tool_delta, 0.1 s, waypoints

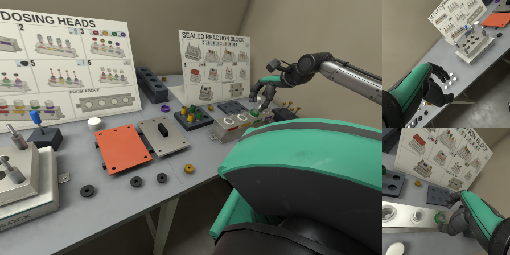R 309 276 532, 0 100 0, -17 0 99, 48, tips 15 15 124, 23 78 125, 6 79 125, -10 40 66, -22 39 59. L -405 166 -120, 0 100 0, 35 0 -94, 37, tips 15 -21 124, 23 -73 126, 6 -73 125, -10 -40 66, -22 -39 60. Base. Head -55 32. Camera 389, 12 63 77, 98 -19 0

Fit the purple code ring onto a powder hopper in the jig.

R560514483501501500501t500499500i500501500m500501500r500500500l500500500 L500500500500500501501t500500500i500500500m500500500r500500499l500500498 B499500500 E503500
